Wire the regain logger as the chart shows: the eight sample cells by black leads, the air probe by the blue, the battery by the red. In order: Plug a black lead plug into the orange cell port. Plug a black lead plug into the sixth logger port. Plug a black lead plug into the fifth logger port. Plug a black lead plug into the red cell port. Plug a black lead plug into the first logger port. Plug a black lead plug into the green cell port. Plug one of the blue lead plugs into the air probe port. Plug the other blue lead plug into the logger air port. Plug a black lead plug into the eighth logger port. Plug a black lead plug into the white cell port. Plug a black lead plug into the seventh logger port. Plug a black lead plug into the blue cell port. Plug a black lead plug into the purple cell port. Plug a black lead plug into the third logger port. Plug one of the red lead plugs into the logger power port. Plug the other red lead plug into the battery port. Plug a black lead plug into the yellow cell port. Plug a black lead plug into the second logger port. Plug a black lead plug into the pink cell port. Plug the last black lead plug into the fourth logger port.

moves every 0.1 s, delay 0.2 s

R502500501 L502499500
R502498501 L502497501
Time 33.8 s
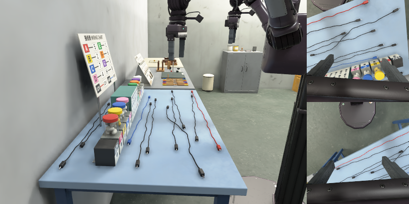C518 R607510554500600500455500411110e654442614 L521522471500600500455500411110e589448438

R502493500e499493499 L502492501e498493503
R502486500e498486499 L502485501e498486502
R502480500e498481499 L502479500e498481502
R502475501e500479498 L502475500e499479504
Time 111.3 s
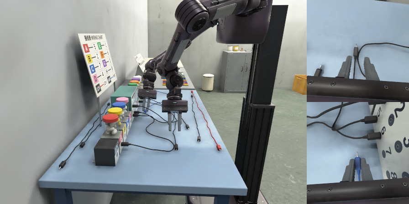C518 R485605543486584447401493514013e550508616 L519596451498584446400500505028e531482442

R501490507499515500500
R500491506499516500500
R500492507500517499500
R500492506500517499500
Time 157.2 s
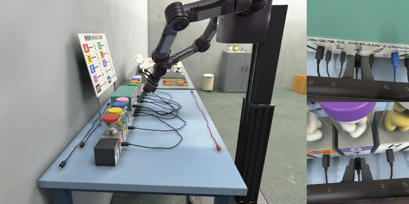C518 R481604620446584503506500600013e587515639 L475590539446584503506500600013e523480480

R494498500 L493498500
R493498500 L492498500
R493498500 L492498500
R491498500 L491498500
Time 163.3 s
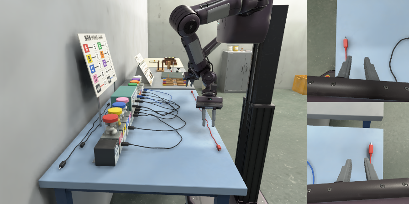C518 R571595652498584554600500504028e640494646 L560594455493584446401500512028e528486453

R507499502 L507501494e505502489
L502501498500499500500
hold
hold
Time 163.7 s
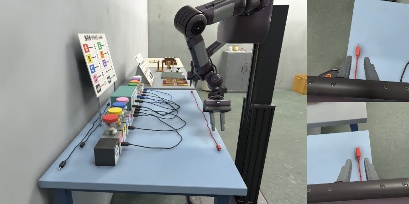C518 R576595653503584554600500495028e643494644 L565595450498584445400500503028e530487448

R502504502 L501504496
R502509506 L501510492e505505492
R501517512 L500518487500501500500e510509486
R502523515 L500524484e514512482
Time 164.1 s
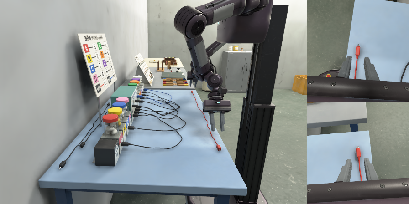C518 R576597655503584554600500495028e642494645 L565597449498584445400500503028e531488447

R502522515 L500524484500501500500e516512481
R502519513500500500500 L500520486e515510482
R501514509 L500514490501501500500e511506487
R501508505 L501508493e508503491
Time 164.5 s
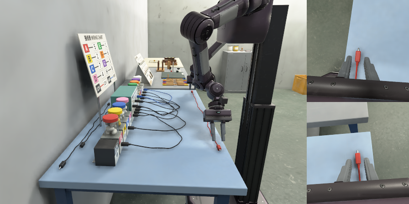C518 R577606661503584554600500495028e637497646 L565607443498583445400500504028e537494439

L501503497
L501501499
R501500499
R501500499500500500472 L501500499500500500472
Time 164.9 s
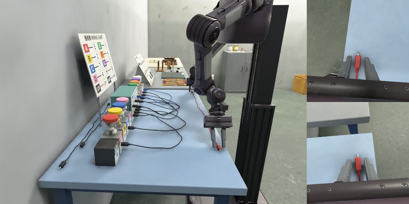C518 R577610664503584554600500495028e636498646 L565610441498584446400500505028e539494436

hold
L501500500e504502496
Le505502495
hold
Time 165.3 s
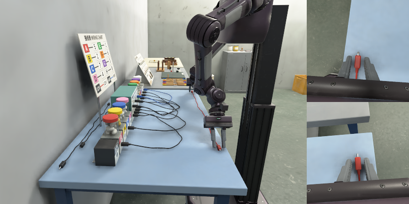C518 R577610663503584554600500495020e636498646 L565610441498584446400500505025e540495436

hold
hold
hold
R501495497 L501496502
R500490493 L500491505e503500496
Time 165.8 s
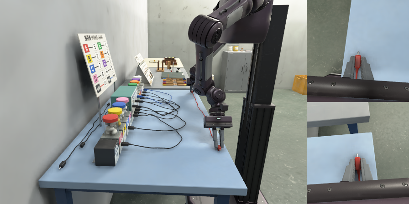C518 R577610663503584554600500495013e636498646 L565610441498584446400500505013e541495435

R497486487500498500500 L497486506500502500500e506499492
R492483483500496501500 L494483506500504500500e502496494
R485485480501494503500 L487486503500506501500e502495494
R479489477500491504500 L481490499500509501500e505494491
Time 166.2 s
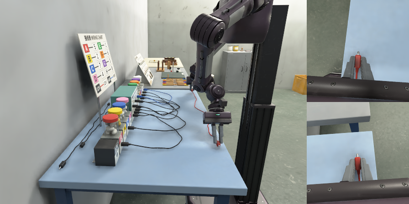C518 R575604658501584554600501498013e637495647 L563604443496584446400500508013e542494433

R474493476500488505500 L477494495500512500500e508492487
R473496476499487505500 L475496492500513500500e510490484
R472496476499487505500 L475497490500513500500e511489484
R473496475499487505500 L475497491500513500500e512488483
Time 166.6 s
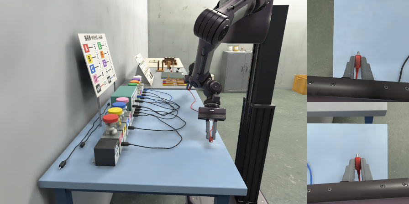C518 R564601648486583553599507514013e627492653 L553601442487584447403500524013e545490427

R473496476499487505500 L475496492500512501500e512487483
R473496476498487505500 L474496492500513501500e511485484
R473496475498487505500 L475496492501513500500e512483485
R472496474498487505500 L475496492501513500500e511482486
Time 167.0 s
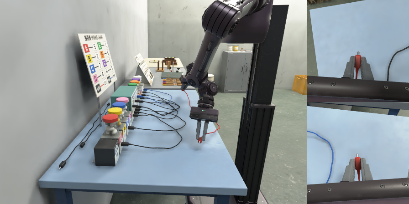C518 R551599638470583547593515533013e619494655 L541600438477584450410500543013e550485420

R472496474497487505500 L475497492500513500500e509485489
R473496475497486505500 L475497493500513500500e509486489
R473496475497486505500 L475496493500513500500e510487489
R473497475497487505500 L475496493500514500500e510489491
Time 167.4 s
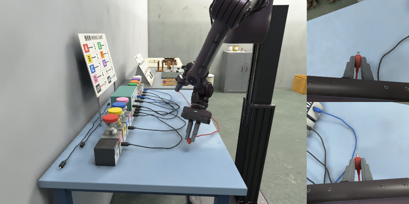C518 R538598626455582536583523551013e615498653 L529599435468584456420501560013e555478414

R474496475496487504500 L475496493500514500500e510490492
R474496474496487504500 L475496493501513501500e510493494
R474496474496487504500 L475496493501513501500e509495495
R474496474496487504500 L475496493500513500500e510497494
